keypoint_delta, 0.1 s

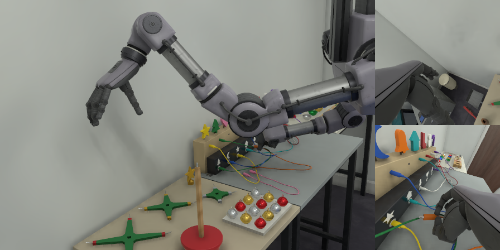R 285 738 1688, -32 92 23, 65 3 76, 0, tips 14 38 108, 21 52 110, 5 45 62, -12 42 56, -28 40 51. L -197 309 967, 5 99 -9, 90 -1 44, 96, tips 15 12 123, 26 -105 124, 5 -106 125, -16 -106 122, -40 -102 103. Base. Camera 806, -2 34 94, 100 6 0

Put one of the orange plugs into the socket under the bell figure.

R499462532507504498517505501t502509496i499491494m500500500r500501500l500500500 L500500500 B500500500
